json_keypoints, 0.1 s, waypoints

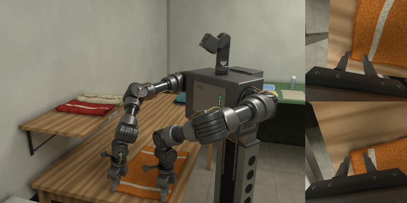R 619 -82 25, 8 -18 -98, -78 -63 6, 41. L 469 103 24, -2 -6 -100, -77 -63 6, 41. Base. Camera 1026 894 765, -51 -80 -31, -84 54 -2
{"right": {"points": [609.6, -59.7, 142.1, 642.5, -62.5, 22.8, 594.9, -100.8, 26.2]}, "left": {"points": [471.7, 110.6, 144.2, 445.3, 84.2, 26.1, 492.7, 122.7, 22.7]}, "base": [0.0, 0.0, 0.000]}

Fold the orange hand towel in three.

{"right": {"points": [611.1, -59.8, 136.5, 643.4, -60.7, 16.9, 596.2, -99.3, 20.1]}, "left": {"points": [470.6, 111.0, 136.1, 445.3, 84.2, 17.9, 492.7, 122.7, 14.9]}, "base": [0.1, 0.0, 0.000]}
